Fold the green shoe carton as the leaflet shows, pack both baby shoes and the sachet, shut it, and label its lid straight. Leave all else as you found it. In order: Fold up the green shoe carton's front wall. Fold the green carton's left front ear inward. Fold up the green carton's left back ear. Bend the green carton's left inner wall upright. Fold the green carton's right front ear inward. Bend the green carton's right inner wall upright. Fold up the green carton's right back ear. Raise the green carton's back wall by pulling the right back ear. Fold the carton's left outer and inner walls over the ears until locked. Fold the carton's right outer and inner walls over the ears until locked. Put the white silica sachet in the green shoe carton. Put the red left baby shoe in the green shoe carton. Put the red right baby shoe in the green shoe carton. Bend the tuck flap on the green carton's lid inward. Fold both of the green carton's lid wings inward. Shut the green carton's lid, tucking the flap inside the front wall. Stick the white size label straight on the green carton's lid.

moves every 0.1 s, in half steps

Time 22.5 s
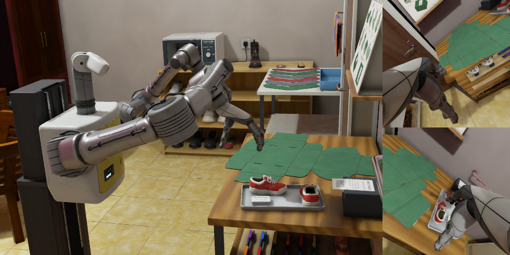C518 R538635612500600500598500478104t509490633i525612635m507613635r489613631e490589533 L520634750500600500403500522104t509510633i525388635m506387635r489387631e436642782

R497498498 L497498498
B500502499
B501508498
B503517496
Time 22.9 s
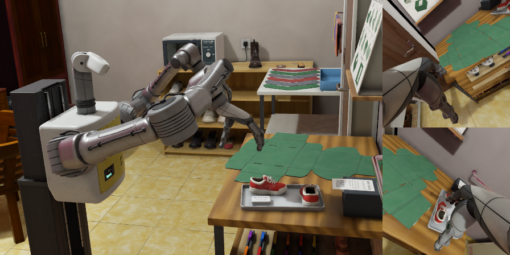C518 R538635612500600500597500478104t509490633i525612635m507613635r489613631e490589534 L521634750500600501403500523104t509510633i525388635m506387635r489387631e437642783

B504527493
B505535491
B507542489
B508548488
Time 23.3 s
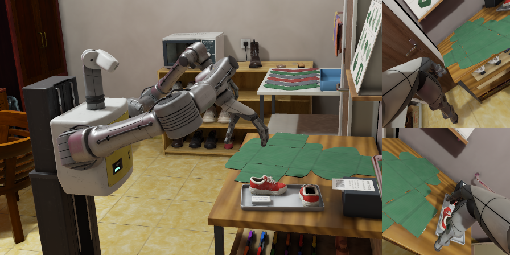C518 R543635622500600500597500475104t509490633i525612635m507613635r489613631e493589545 L529634760500600500403500525104t509510633i525388635m506387635r489387631e446642795

B509554486
B509559485
R497498500 B510563483
B510565483
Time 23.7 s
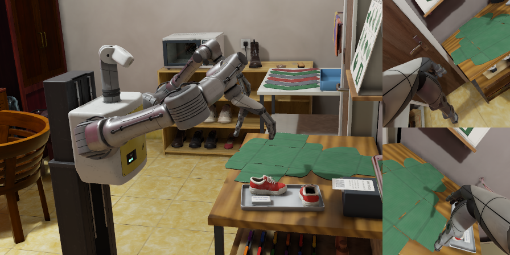C518 R553635641500600500596500470104t509490633i525612635m507613635r489613631e498589564 L546634779500600500405500530104t509510633i525388635m506387635r489387631e462642815

B511567483
L497496498 B511567483
B511566482
B510564483
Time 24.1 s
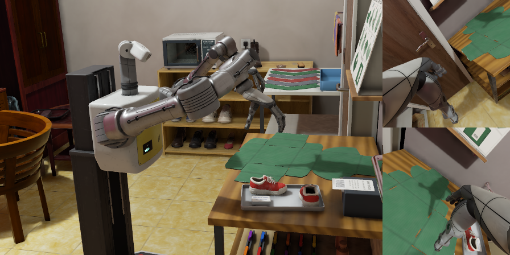C518 R563635657500600500594500466104t509490633i525612635m507613635r489613631e505589585 L562634796500600500406500534104t509510633i525388635m506387635r489387631e483642838

B510561484
B509556486
B508550487
B507544488
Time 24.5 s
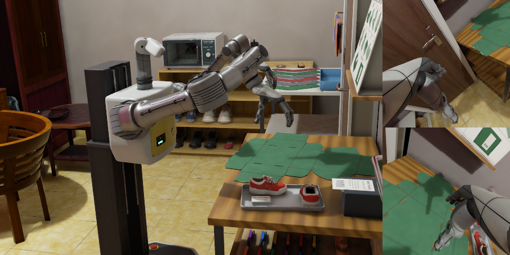C518 R574635674500600500592500462104t509490633i525612635m507613635r489613631e512589602 L580634813500600500408500538104t509510633i525388635m506387635r489387631e501642857

B506537490
B504529492
B503521495
B502512497
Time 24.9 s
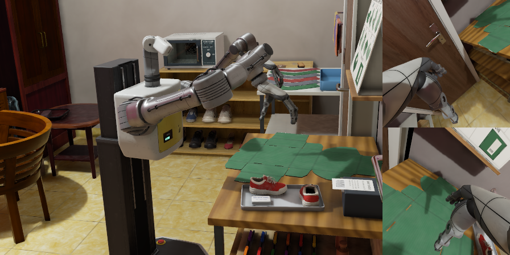C518 R579635681500600500592500460104t509490633i525612635m507613635r489613631e516589612 L588634820500600500409500540104t509510633i525388635m506387635r489387631e511642867

hold
hold
hold
hold
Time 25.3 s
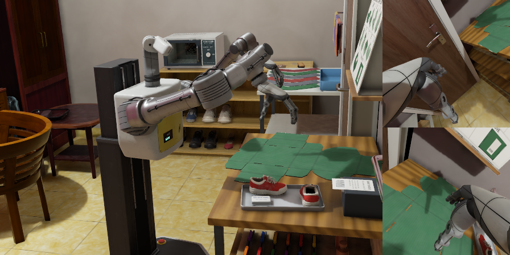C518 R579635680500600500592500460104t509490633i525612635m507613635r489613631e517589612 L588634819500600501409500541104t509510633i525388635m506387635r489387631e512642867

hold
hold
hold
hold
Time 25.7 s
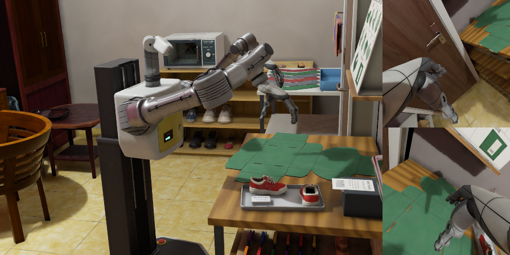C518 R579635681500600500592500460104t509490633i525612635m507613635r489613631e517589613 L588634820500600500409500540104t509510633i525388635m506387635r489387631e512642867

R497500498e503498500 Le497496500
Re504496501
Re504494501 Le496494499
Re506494499 Le496496499
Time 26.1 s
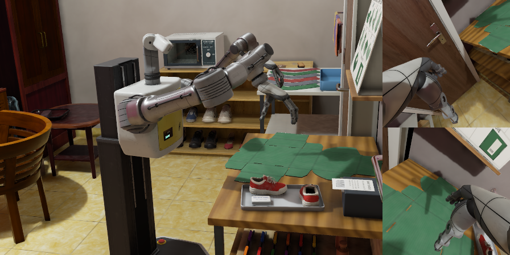C518 R579635681500600500591500460104t509490633i525612635m507613635r489613631e517588612 L588634820500600500409500540104t509510633i525388635m506387635r489387631e511641867

hold
Re506492499 Le493492499
Re506490499 Le490490500
Re506486499 Le490488500
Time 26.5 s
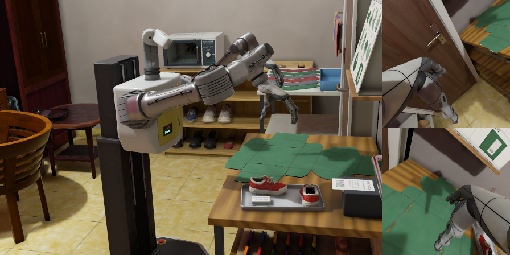C518 R579635681500600500592500460104t509490633i525612635m507613635r489613631e518585612 L588634820500600500409500540104t509510633i525388635m506387635r489387631e509639867

Re506490499 L496502499e490492500
Re507488501 Le488490498
Re508486499 Le488486498
Re507484501 Le488486498
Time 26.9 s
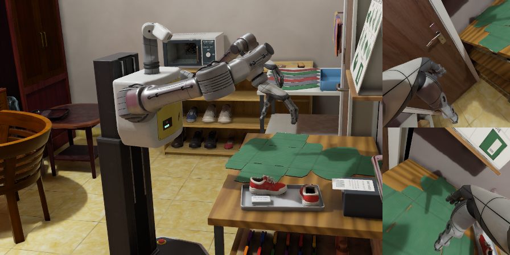C518 R579635681500600500591500460104t509490633i525612635m507613635r489613631e519583612 L588634820500600500409499540104t509510633i525388635m506387635r489387631e507637867

Re507486501 Le488486498
Re507486501 Le490486497
Re508484499 Le488484496
Re508482499 Le485482496
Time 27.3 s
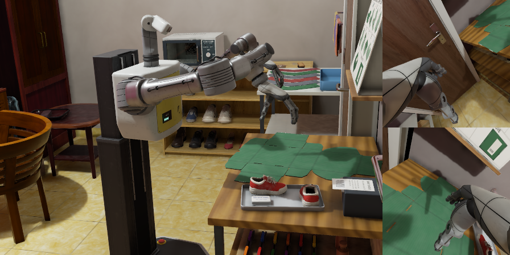C518 R579635681500600500592500460104t509490633i525612635m507613635r489613631e520579611 L588634819500600500409500541104t509510633i525388635m506387635r489387631e504635866

Re507482501 Le485482496
Re507484501 Le485484496
Re507484501 Le487482494
Re509484502 L498498499e487480494
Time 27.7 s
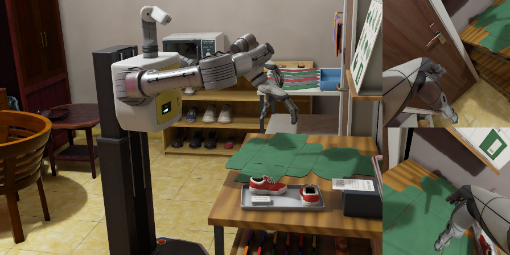C518 R579635681500600500591500460104t509490633i525612635m507613635r489613631e521575611 L588634820500600500409499541104t509510633i525388635m506387635r489387631e500631866

Re509484502 Le487480494
Re506484502 Le487482494
Re506486502 Le488482493
Re506484502 Le488482493
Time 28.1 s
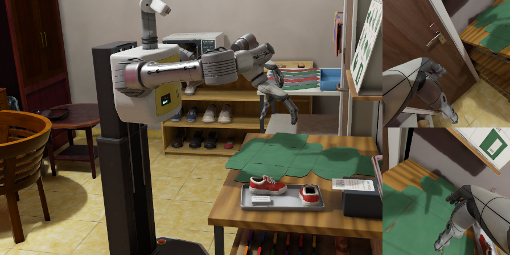C518 R579636681500600500592500460104t509490633i525612635m507613635r489613631e522572611 L588634819500600500409500541104t509510633i525388635m506387635r489387631e497627864

Re506484502 Le488480493
Re506486502 Le488482493
Re506486502 Le489482491
Re505484504 Le489480491
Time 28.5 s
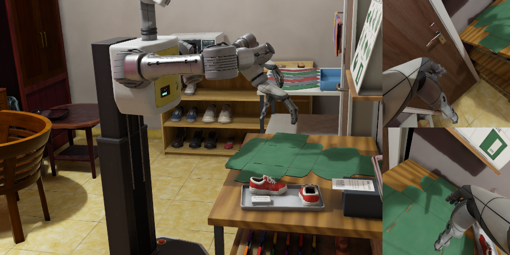C518 R579636681500600500592500460104t509490633i525612635m507613635r489613631e523568611 L588634819500600500409500541104t509510633i525388635m506387635r489387631e494623863

Re505486504 Le489480491
Re505486504 Le489480491
Re505486504 Le489480491
Re505486504 Le490480490
